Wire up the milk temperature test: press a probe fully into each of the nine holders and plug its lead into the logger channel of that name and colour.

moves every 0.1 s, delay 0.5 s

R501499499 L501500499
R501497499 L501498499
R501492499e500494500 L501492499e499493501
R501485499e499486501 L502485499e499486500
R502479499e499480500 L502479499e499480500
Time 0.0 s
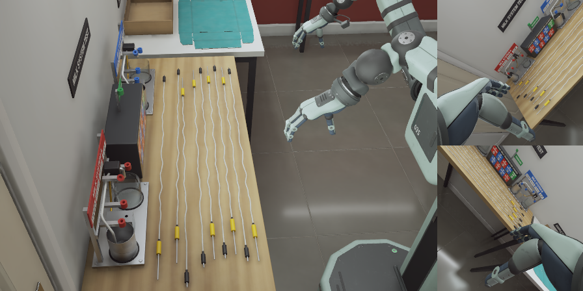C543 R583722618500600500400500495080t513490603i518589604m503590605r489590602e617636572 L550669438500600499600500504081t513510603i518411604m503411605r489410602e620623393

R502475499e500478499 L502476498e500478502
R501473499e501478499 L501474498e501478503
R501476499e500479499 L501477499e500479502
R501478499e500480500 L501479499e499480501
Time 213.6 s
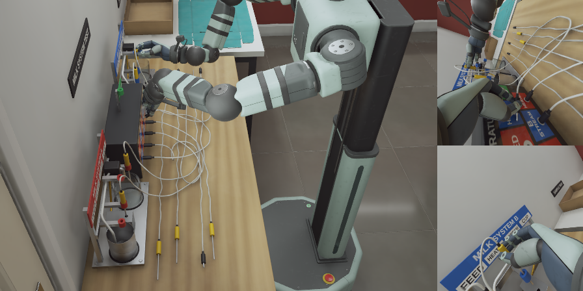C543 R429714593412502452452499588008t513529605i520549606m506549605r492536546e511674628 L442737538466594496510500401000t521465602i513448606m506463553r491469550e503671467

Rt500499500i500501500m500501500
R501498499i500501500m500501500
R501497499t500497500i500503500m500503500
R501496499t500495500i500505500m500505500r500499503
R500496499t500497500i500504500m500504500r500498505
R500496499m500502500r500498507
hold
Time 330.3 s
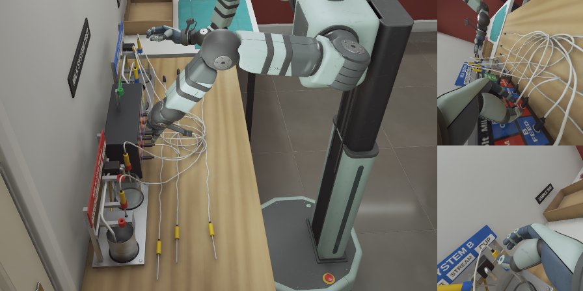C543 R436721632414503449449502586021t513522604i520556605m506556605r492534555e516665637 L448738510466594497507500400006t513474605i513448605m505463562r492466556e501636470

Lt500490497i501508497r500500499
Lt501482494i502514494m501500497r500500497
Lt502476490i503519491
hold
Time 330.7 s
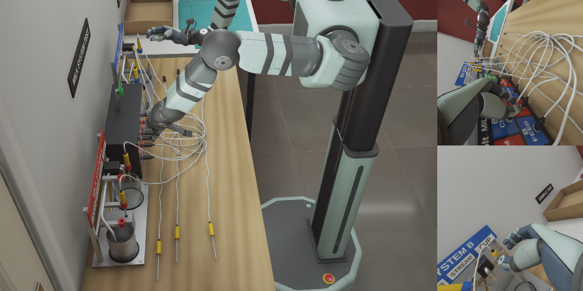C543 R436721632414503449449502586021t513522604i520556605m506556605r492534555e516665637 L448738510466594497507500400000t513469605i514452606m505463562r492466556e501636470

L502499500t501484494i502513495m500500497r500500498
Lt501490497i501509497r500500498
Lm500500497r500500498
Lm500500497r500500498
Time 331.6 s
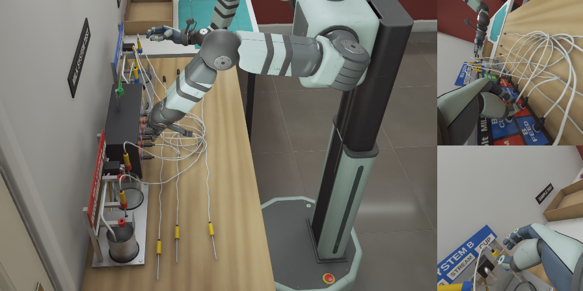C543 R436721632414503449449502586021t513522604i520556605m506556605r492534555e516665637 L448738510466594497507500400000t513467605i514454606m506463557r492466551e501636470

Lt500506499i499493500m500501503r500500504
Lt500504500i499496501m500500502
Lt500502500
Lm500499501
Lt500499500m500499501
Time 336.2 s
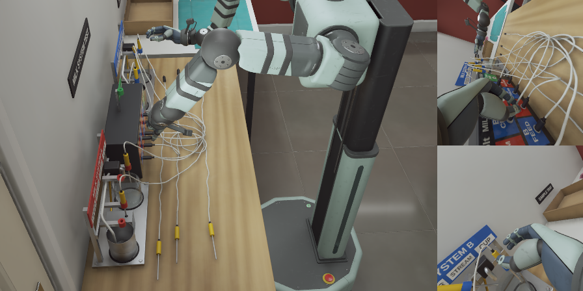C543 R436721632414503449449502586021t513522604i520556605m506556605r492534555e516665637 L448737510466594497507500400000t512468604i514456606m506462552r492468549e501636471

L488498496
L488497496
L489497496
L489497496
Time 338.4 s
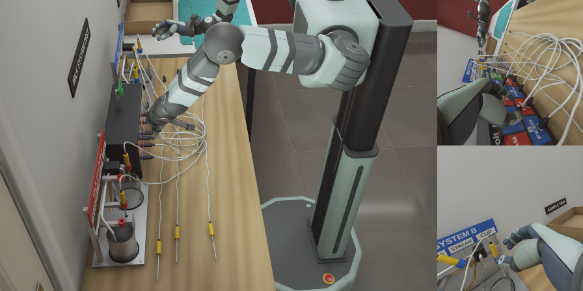C543 R443720632425533443436484575021t513522604i520556605m506556605r492534555e519653641 L450732509467594496516501401014t511479604i512442605m505463561r492466555e502631469

R511495498516493493500 L521493470503482498500
R511496499517493493500 L521494470503483497500
R511496499516493492500 L521494470503483497500
R510496498516493492500 L520494470502482497500
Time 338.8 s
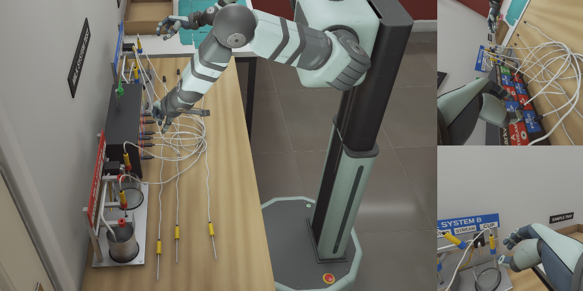C543 R447719632436555446426475563021t513522604i520556605m506556605r492534555e519643641 L457723505473596492540504409012t512478604i512443605m505463562r492466555e507619465

R511496498516493492500 L520494470502482497500
R511497498516493492500 L520496470503483497500
R512499498517493492500 L519501469503483498500
R513502498517493493500 L517506469503482498500
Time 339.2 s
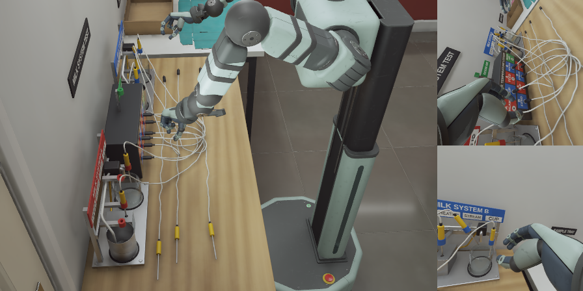C543 R452718633449574456417471548021t513522604i520556605m506556605r492534555e518632638 L466720492479597491563506423012t512478604i512443605m505463562r492466555e513613457

R515507498516493493500 L515509469503482497500
R518512498516493492500 L513511470503483497500e505508483
R520516498516493492500 L513513470502483497500e504510483
R521518499516493492500 L514514469502482497500
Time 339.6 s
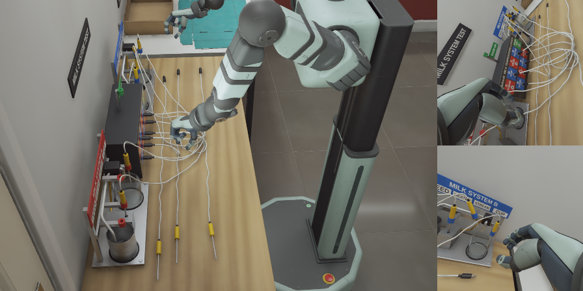C543 R457718633462588471409472531021t513522604i520556605m506556605r492534555e515623630 L475718479485598490582506442012t512478604i512443605m505463562r492466555e520608449

R521519499516493492500 L515513469503482498500
R521519499516493492500 L514513470503483498500
R521519498516493493500 L514515469503483497500
R520521498516493493500 L515519467502483497500
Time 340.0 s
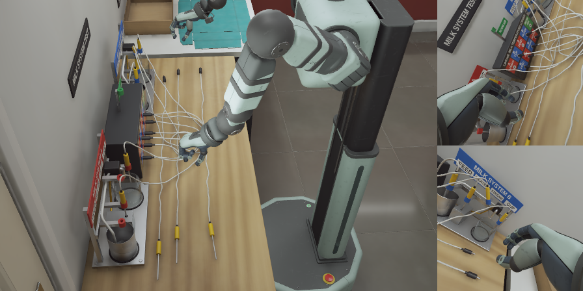C543 R464722633475596490404477514021t513522604i520556605m506556605r492534555e511619622 L481723467492599492594505466012t512478604i512443605m505463562r492466555e523610441

R518522499514494493500 L515522470502485498500
R514520499512495494500 L513522475502489499500
R510516499509496496500 L510517482501493499500
R507511499505498498500 L507512489500496499500
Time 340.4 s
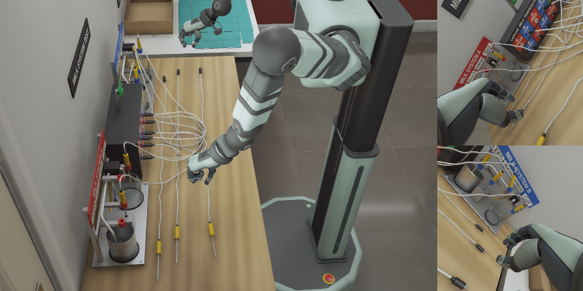C543 R473731633487598512401487499021t513522604i520556605m506556605r492534555e506621616 L487729454497600494600502492012t512478604i512443605m505463562r492466555e526614434

R504506501503499499500 L504506495500498500500
R502502501
hold
hold
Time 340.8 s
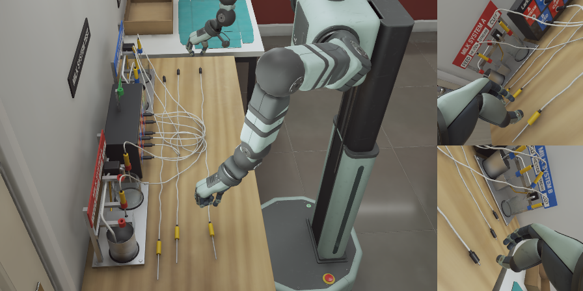C543 R480739633494595530401497489021t513522604i520556605m506556605r492534555e500628610 L493738442501600498599499512012t512478604i512443605m505463562r492466555e528622427

hold
hold
R502500502
L501500501
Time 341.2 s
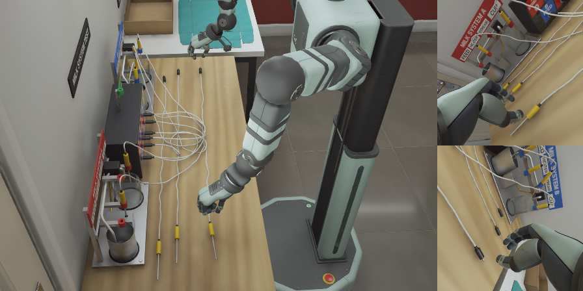C543 R482742633495594534401499487021t513522604i520556605m506556605r492534555e499631608 L494740440502600498599499515012t512478604i512443605m505463562r492466555e528625425

hold
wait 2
Lt500500501i500499501m500500501
L501499500t500507502i500491502m499499510
Lt500519502i503479502m498490528
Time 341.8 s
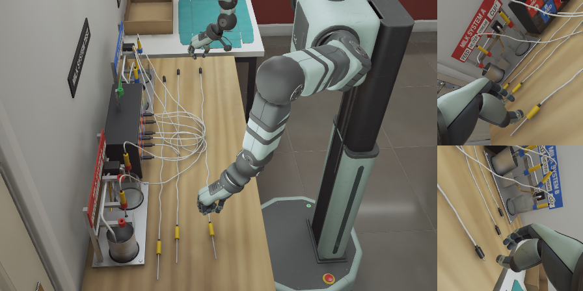C543 R482742634495594534401499487021t513522604i520556605m506556605r492534555e499631608 L494741440502600498599499514012t512478604i512443605m505463562r492466555e528625425

Lt501528500i505476500m498467540
Lt501526497i505478497m500450532
Li505486497m501460517
Lm502475503
Lm501489500
Li501499500
Ri500502500
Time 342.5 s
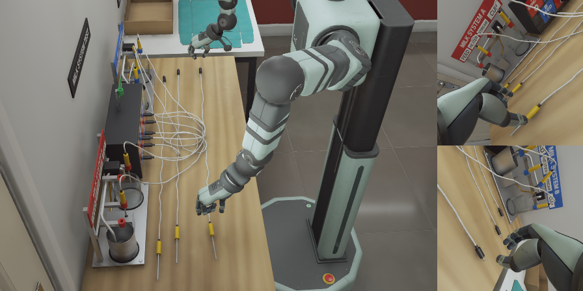C543 R482742634495594534401499487021t513522604i520556605m506556605r492534555e499631608 L494740440502600498599499514041t512493606i515425607m504456589r492466555e528625426

Rt499494501i499509502m499495497
Rt499482502i497521502m499484482
Rt500473500i497528499m499481468
Rt500473498i496524497m499488465
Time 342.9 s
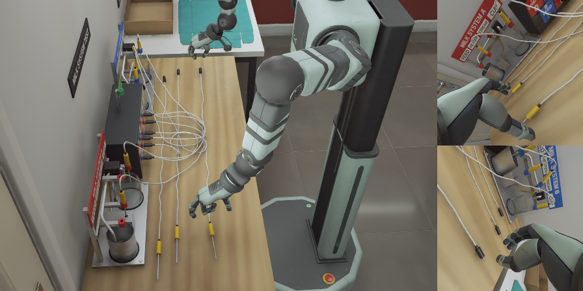C543 R482742634495594534401499487021t513522604i520556605m506556605r492534555e499631608 L494740440502600498599499514081t513510603i519411604m505413606r492466555e528625426

Rm500495474
Ri495506498m501500487
Rm501500494
hold
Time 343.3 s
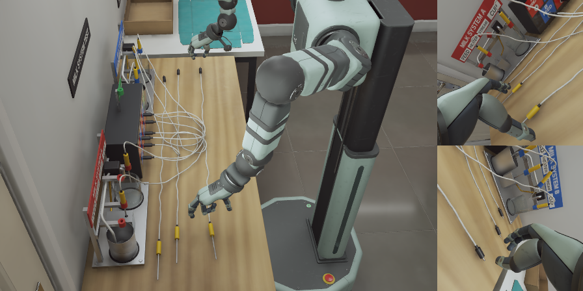C543 R482742634495594534401499487028t512516606i519565607m506549601r492534555e499631608 L494740440502600498599499514081t513510603i520411604m505410606r492466555e528625426

hold
R501501500t500506501i500498500 L501501500t500493502i500502501m500502500
R501502500t500510501i500495501 L501502500t500489502i500505501m500506500
R501502501t500512501i500492501 L501503500t500487501i500509501m500509500
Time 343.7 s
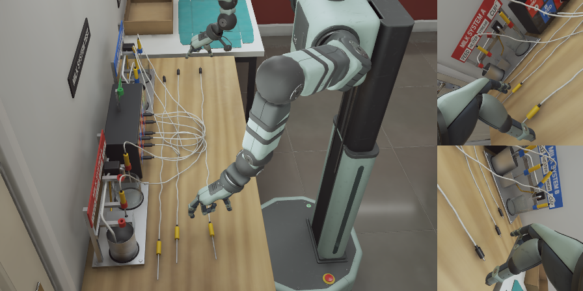C543 R482742634495594534401499487059t513491604i515588604m505537565r492534555e499631608 L494740440502600498599499514081t513510603i520411604m505410606r492466555e528625426

R501502501t500512500i500491501 L501503500t500487500i500510500m500511500
R501503500500501500500t500511500i500489501 L501502500t500490500i500511500m500511500
R502503500t500512500i500489500 L501502500t499490500i500510500m500511500
R502502500t500512500i500489500 L501503500t500490500i500511500m500511500
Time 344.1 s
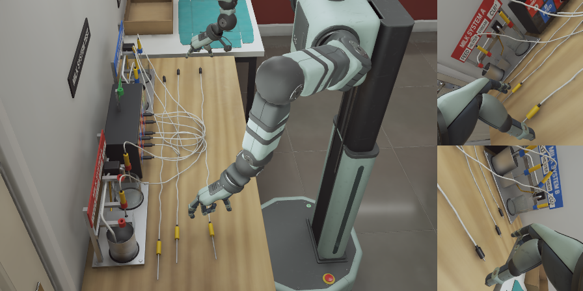C543 R482742633495594534401499487057t513492604i513587604m505537562r492534555e499631608 L494741440502600498599499514081t513508604i520412605m505411606r492466555e528625426

R501502500t500512500i500490500 L501503500t500489500i500511500m500511500
R501503501t500510500i500489500 L501502501t500489500i500511500m500512500
R502503501t500507500i500489500 L501502501i500511500m500512500
R502503500t500503499i500493499 L501503500t500497499i500503499m500503499
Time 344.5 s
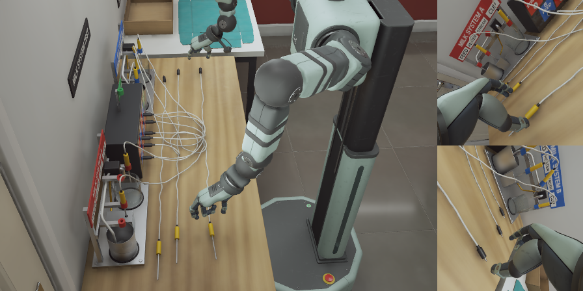C543 R482744634495594534401499488037t513507604i513576606m505537562r492534555e498632608 L494742440502600498599499514056t513493605i520425605m505424606r492466555e527627425

R501502500t502518494i503480494m500500498r500500498 L501503500t500501500i500501500m500501500
R501502500t500501500i500498500m500500501r500500501 L501503500t500499500i500502500m500502500
R501503500500501500500t501507498i501492498m500499500r500499500 L501502500t500495499i500504500m500504499
R501503500t501516494i502484494m500500498r500500498 L501502500t500499500i500501500m500501500
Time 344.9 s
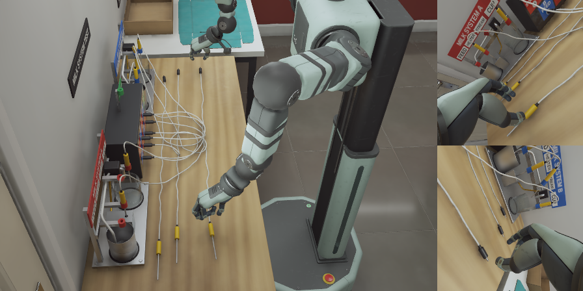C543 R482745634495594534401499488017t513520605i513563606m505537562r492534555e498633609 L494744440502600498599499514030t513481605i520438606m505438606r492466555e526628425

R501502501t499495501i499505501m500500501r500500501 L501503500t500498500i500501500m500501500
R502502501t499491503m500500501r500500501 L501503500t500501500
R502503500 L501502500
R501503500 L501502500t500501500
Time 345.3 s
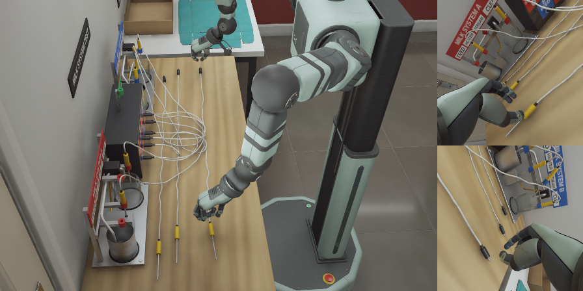C543 R482746634495594534401499488002t513529603i514550604m506537562r492534555e498635609 L494745440502600498599499514025t513479605i520442606m505442606r492466555e526630425

R501504501 L501505500
R502516501500501500500 L500517500500501500500
R503528501500502500500 L500529500
R503526501500502500500 L500526501
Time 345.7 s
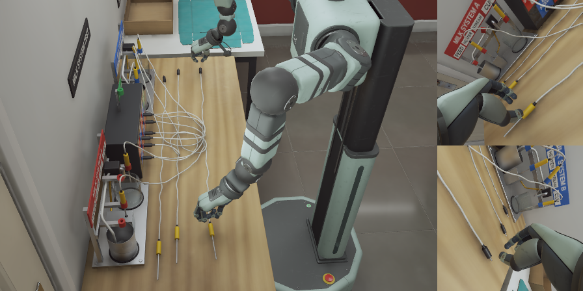C543 R482748634496594534401499489006t513526604i513553604m506537562r492534555e498636609 L494746440502600498599499514021t513477604i520444605m505443605r492466555e525631425

R501516500 L501516501
R502507500 L502507501
L502502500
hold
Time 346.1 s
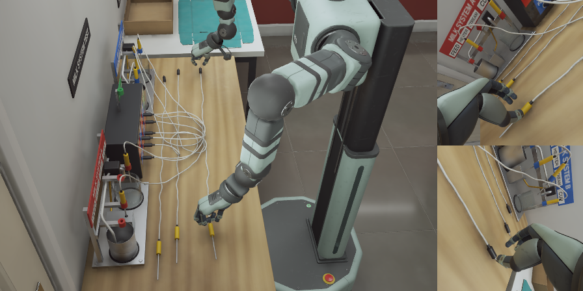C543 R483753634496594534401499490011t513523605i513556605m506536562r492534556e497639609 L494752440502600498599499514021t513478604i520444605m505443605r492466555e524635425

hold
L500500500
L500501499
hold
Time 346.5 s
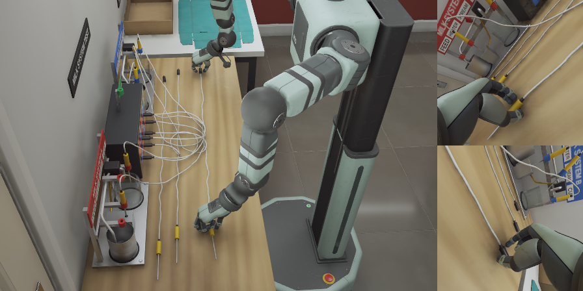C543 R483759634496594534400499491011t512523605i513556605m506536562r492534556e497646611 L493758440502600497599499514021t513478604i520444605m505443605r492466555e522643426

Rt501499500
hold
hold
Rt500504500i500498500 Lt500497500i500504500m500503500
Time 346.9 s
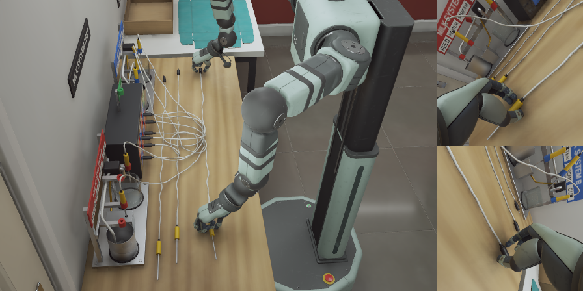C543 R483759634497594534400500491011t512523605i513556605m506536562r492534556e497646611 L493759440502600498599499514021t513478604i520444605m505443605r492466555e521643426

Rt500505500i500497500 Lt500496500i500505500m500505500
Ri500497500 Lt500496500
Rt500505500i500496500 Lt500496500i500506500m500505500
Rt500505500i500496500 Lt500496500i500506500m501505500
Rt500505500 Lt500496500i500506500m501505500
Rt500505500i500496500 Lt500500499m500501500
Rt501504499 Lt501493498i499505498m499503498r500500499
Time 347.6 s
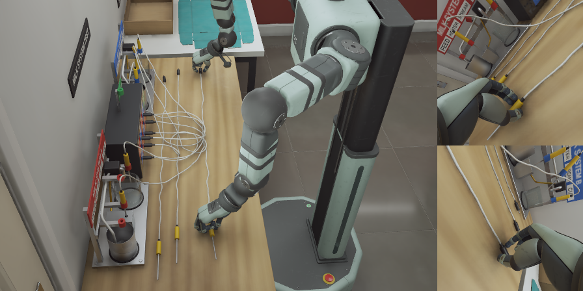C543 R483759634497594534400500491007t512526605i513554605m506536562r492534556e497646611 L493759439502600498599499514016t513475604i520447606m505447605r492466555e521643426

Rt502511496i502490497m500500498r500500498 Lt501485495i498507497m499506497r500500498
Rt503517493i503484493m500500497 Lt502480493i498509496m499508496
Rt502513495i502488495r500500497 Lm500508496r500500497
Rt501507497i501493497m500500497 Li498510496m500509496
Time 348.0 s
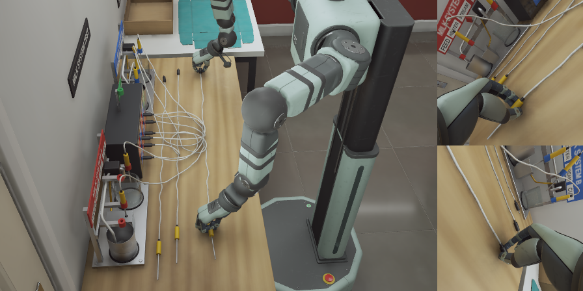C543 R483759634497594534400500491002t512529605i513551605m506536562r492534556e497646611 L493758439501600497599499514010t513473605i520451606m506451606r492466555e521643426

Rm500500497r500500498 Lr500500498
Rr500500498 Lr500500498
Rm500500497r500500498 Lr500500498
Rt502515495r500498498
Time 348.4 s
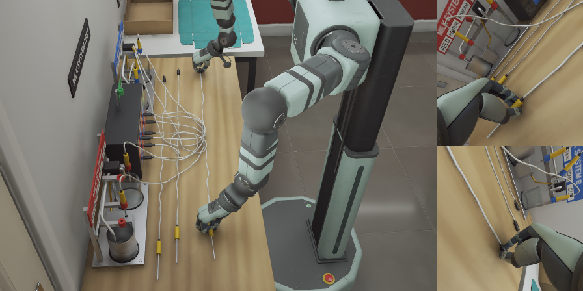C543 R483759634496594534400499491000t512531604i513550605m506537560r492534554e497646611 L493759440502600497599499514008t512472604i520452606m505451605r492466554e521643426

Rt503516494r500498498 Lr500500498
hold
Rt502512495
Ri502489497 Lt503481493r499499499
Rt501510496
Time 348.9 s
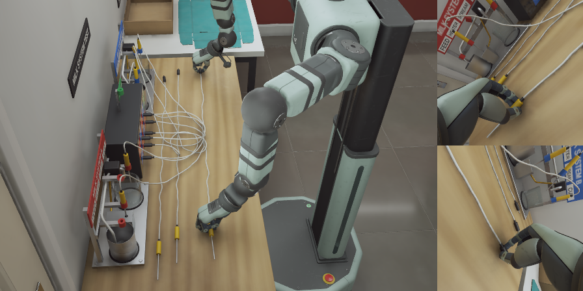C543 R483759634496594534400499491000t512530604i513550605m506537556r492534551e497646611 L493759440502600497599499514008t512472604i520452606m506451605r492466550e521643426

hold
hold
Lr500499499
hold
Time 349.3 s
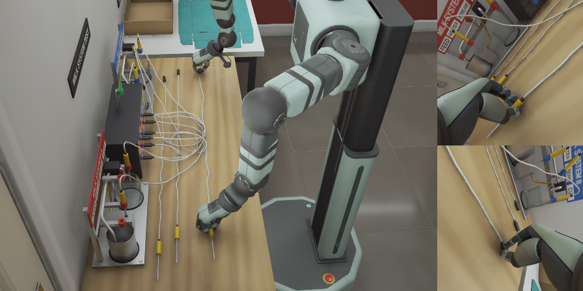C543 R483759634496594534400499491000t513534603i513553605m506537556r492532549e497646611 L493759440502600498599499514008t512472604i520452606m506451605r492466549e521643426

hold
Rt501505498i501494498
Rt500501500i500499500
Rt500499500i500501500
hold
Rt500500499i500501500
Rt500499500i500502500
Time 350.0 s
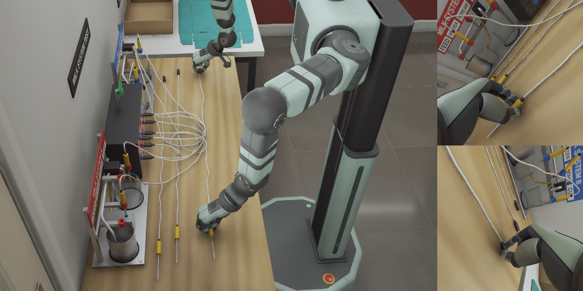C543 R483759634496594534400499491000t513534603i513552606m506537555r492532549e497646611 L493759440502600498599499514008t513472604i520452606m506451605r491464547e521643426

Rt500496500i500505500
Ri500506500
hold
Rt500499500i500503500
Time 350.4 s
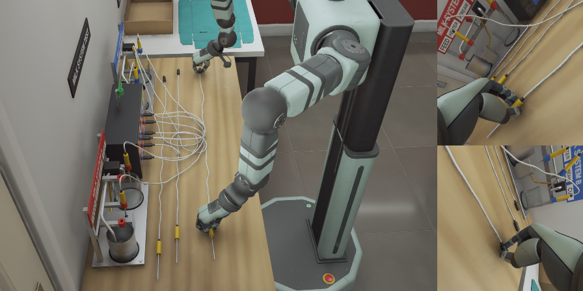C543 R483759634496594534400499491001t513532604i513554606m506537555r492532549e497646611 L493759440502600498599499514008t513472604i520452606m506451605r491464547e521643426

R501499500
R501498500
Rt500499500i500499500m500500501r500500501
R501498500t500497501i499497500m500500504r500501504
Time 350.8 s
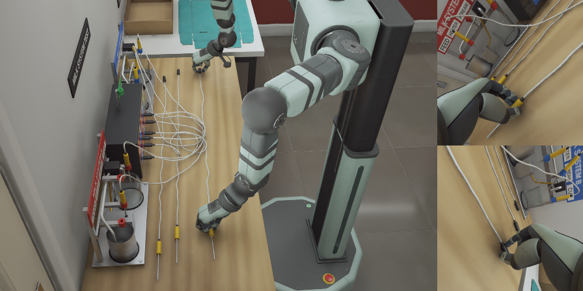C543 R483759634496594534400499491005t513529603i513557606m506537555r492532549e497646611 L493759440502600498599499514008t513472604i520452606m506451605r491464547e521643426

Rt500496501i499496500m500500505r500501505
Rt500496501m500500505
Rm500500502r500501503
Rt500498500m499500502
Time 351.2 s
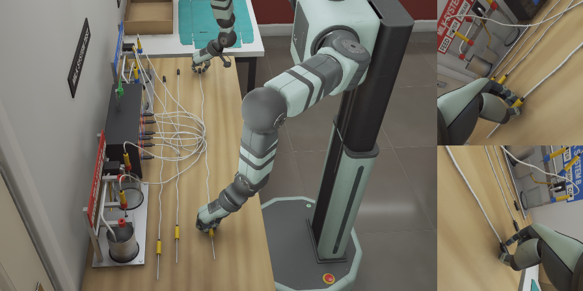C543 R483759634496594534400499491008t513528603i513560606m506537555r492532549e497646611 L493759440502600497599499514008t513472604i520452606m506451605r491464547e521643426

Rr500501501
hold
hold
R499501500500501500500
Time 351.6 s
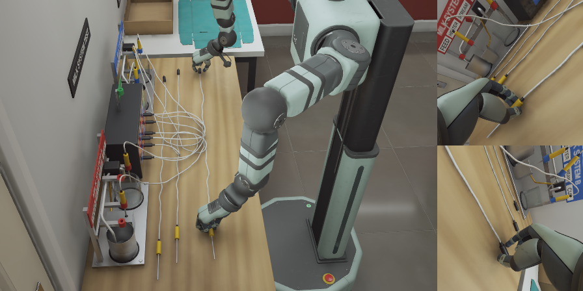C543 R483759634497594534400500491010t513524604i512556606m506536561r492533554e497646610 L493759440502600498599499514008t513472604i520452606m506451605r491464547e521643426

R498502500
R499501500500501500500
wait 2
Rt500501500i500497500
Rt500505500i500494500 Li499509497r500499500
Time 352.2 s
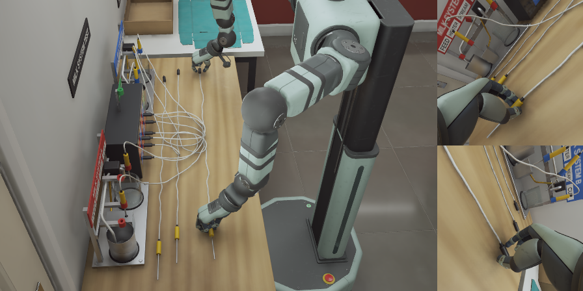C543 R482759634497594534400499492011t512523604i512556606m505536562r492534555e497646611 L493759440502600498599499514008t513472604i520452606m506451605r491464547e521643426

Ri501494500
Ri501493500
Rt500504500i501493499
R501500500t500504500i501493499
Rt500501500i500496499
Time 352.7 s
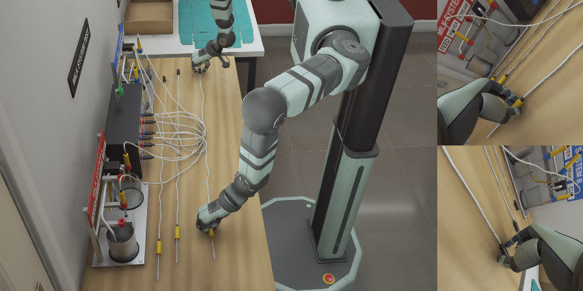C543 R482759634497594534400500493010t512523604i513555606m505536562r492534555e497646611 L493759440502600498599499514008t513472604i520452606m506451605r491464547e521643426

Rt501507498i501492497
Rt502514495i503485494m501500498r500500498
Rt503519492i504481491m501500497
Ri503482492r500500497
